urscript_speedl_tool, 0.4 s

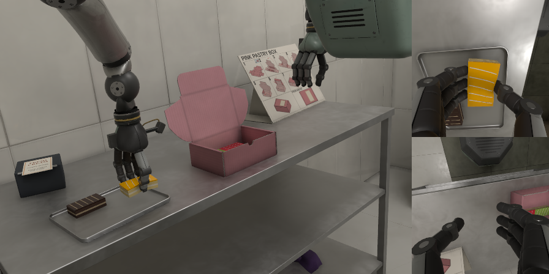R 309 217 1207, -14 98 -10, -78 -18 -60, 53, tips 0 -36 145, 23 35 147, 0 35 146, -23 34 147. L -202 356 863, 0 100 -1, 59 0 -81, 36, tips 0 27 145, 23 -26 146, 0 -26 147, -23 -26 146. Base. Camera 1214, -3 29 96, 99 10 0

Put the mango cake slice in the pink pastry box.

speedl(in_tool([0.001, 0.001, 0.000, 0.00, 0.00, 0.00]), a=5) # right
rq_move(146) # right
set_thumb([0.000, 0.000, 0.000]) # right
set_index([0.000, 0.000, 0.000]) # right
set_middle([0.000, 0.000, 0.000]) # right
set_ring([0.000, 0.000, 0.000]) # right
speedl(in_tool([0.000, -0.001, -0.029, 0.00, 0.00, 0.00]), a=5) # left
rq_move(187) # left
set_thumb([0.000, 0.000, 0.000]) # left
set_index([0.000, 0.000, 0.000]) # left
set_middle([0.000, 0.000, 0.000]) # left
set_ring([0.000, 0.000, 0.000]) # left
set_base([0.000, 0.000, 0.000])
